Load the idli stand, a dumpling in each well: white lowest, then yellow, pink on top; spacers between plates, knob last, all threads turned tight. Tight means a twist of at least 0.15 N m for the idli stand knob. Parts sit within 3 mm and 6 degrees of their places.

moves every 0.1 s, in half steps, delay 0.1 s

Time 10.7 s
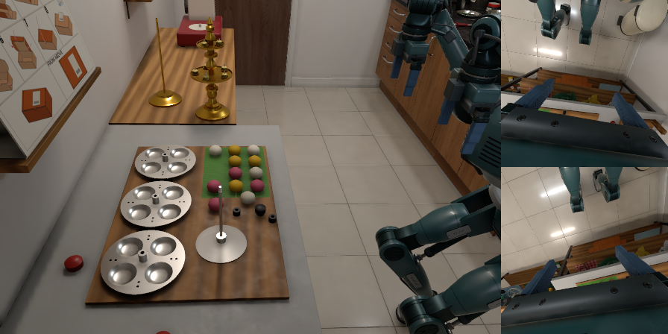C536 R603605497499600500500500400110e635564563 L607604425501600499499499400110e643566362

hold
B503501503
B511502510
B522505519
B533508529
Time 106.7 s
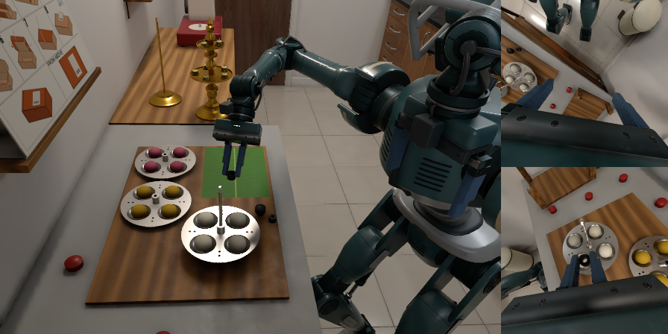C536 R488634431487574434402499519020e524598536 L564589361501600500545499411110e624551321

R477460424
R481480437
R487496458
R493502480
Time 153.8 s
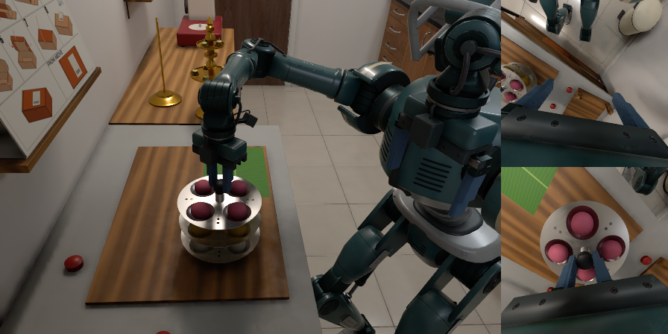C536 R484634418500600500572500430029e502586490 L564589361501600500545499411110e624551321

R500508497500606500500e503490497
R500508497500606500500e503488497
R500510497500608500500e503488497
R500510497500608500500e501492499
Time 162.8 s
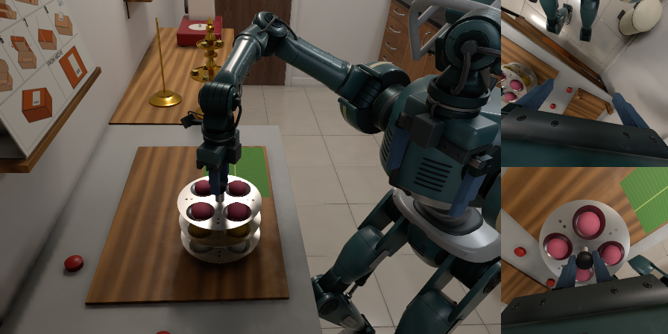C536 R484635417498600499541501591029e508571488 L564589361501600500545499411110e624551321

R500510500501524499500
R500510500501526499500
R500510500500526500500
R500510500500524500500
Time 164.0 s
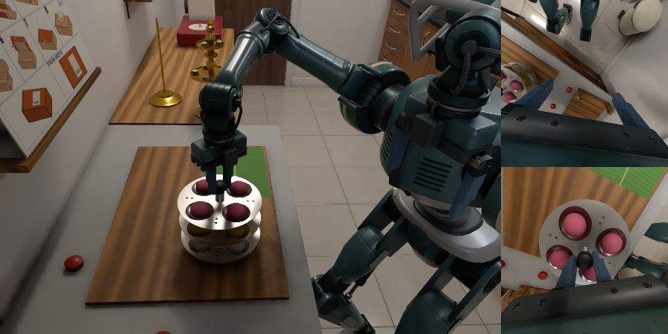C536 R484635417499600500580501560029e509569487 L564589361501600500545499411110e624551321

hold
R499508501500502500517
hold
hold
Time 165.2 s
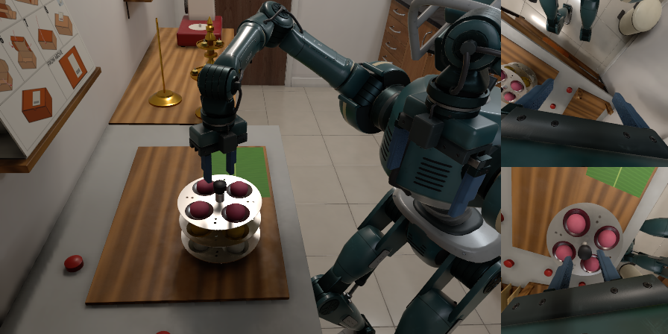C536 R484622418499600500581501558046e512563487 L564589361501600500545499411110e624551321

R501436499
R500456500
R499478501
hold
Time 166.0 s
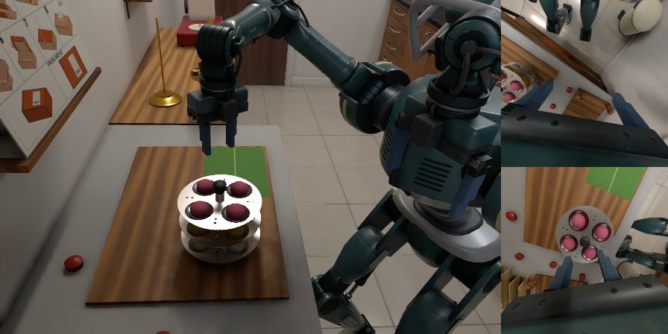C536 R484609418499600500581501558046e514559486 L563589361501600500545499411110e624551321

hold
hold
hold
hold
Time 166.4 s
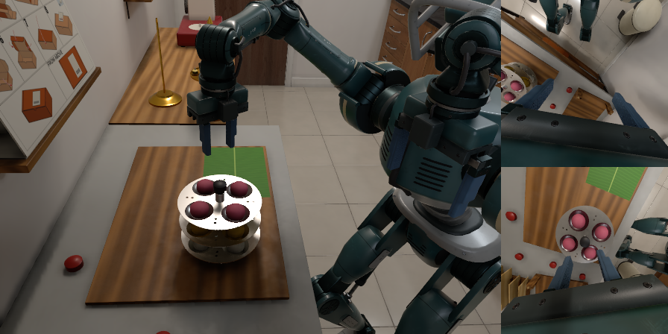C536 R484609418499600500581501558046e514559486 L563589361501600500545499411110e624551321

done
